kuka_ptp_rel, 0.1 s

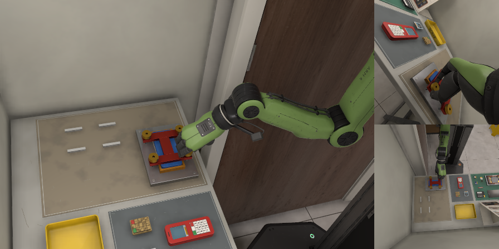R joints 3 -3 110 -72 -34, 510 -153 879, 17 -29 -94, 89 45 2, 12, tips 15 28 124, 15 67 126, 7 43 73, -10 40 66. Torso joints 773. Base. Camera 670 477 1706, -15 -65 -74, -99 10 11

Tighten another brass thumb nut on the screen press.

PTP_REL {A1 -0.15, A2 0.07, A3 -0.08, A4 0.54, A5 0.70}
GRIP(8.3)
SET_thumb({thumb_x 0.0, thumb_y -1.8, thumb_z 0.0})
SET_index({index_x 0.6, index_y -2.3, index_z 0.1})
